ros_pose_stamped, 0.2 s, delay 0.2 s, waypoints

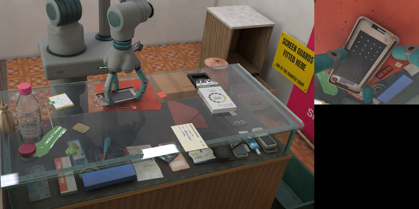R 462 122 32, 0 0 -100, 99 14 0, 90, tips 0 -47 180, 49 31 179, -50 31 179. Camera 1498 -181 734, -76 32 -57, 35 94 7
pose: {position: {x: 0.4621, y: 0.1220, z: 0.0320}, orientation: {x: -0.657, y: -0.754, z: 0.001, w: 0.001}}
gripper: {position: 0.0897}
thumb: {thumb_x: 0.0000, thumb_y: -0.0471, thumb_z: 0.1796}
index: {index_x: 0.0495, index_y: 0.0309, index_z: 0.1787}
middle: {middle_x: -0.0496, middle_y: 0.0310, middle_z: 0.1789}

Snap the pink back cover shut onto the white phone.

pose: {position: {x: 0.4619, y: 0.1218, z: 0.0323}, orientation: {x: -0.657, y: -0.754, z: 0.001, w: 0.001}}
gripper: {position: 0.1065}
thumb: {thumb_x: 0.0000, thumb_y: -0.0626, thumb_z: 0.1794}
index: {index_x: 0.0539, index_y: 0.0314, index_z: 0.1787}
middle: {middle_x: -0.0539, middle_y: 0.0316, middle_z: 0.1790}
